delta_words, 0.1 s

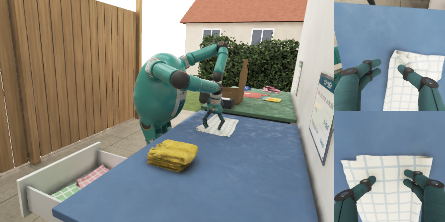R 301 439 1312, 0 100 0, -89 0 46, 61, tips 0 -38 146, 12 40 147, -12 39 147. L 373 404 1635, 2 100 0, 90 -2 -44, 36, tips 0 27 145, 12 -26 146, -12 -26 147. Base. Camera 1290, 1 26 97, 100 -4 0

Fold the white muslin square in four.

R left 5 up 7 near 10 tipnear 2 cw 2 tipleft 1 open 1t500499500i500499500m500500500 L right 0 open 1t500500500i500500500m500499500
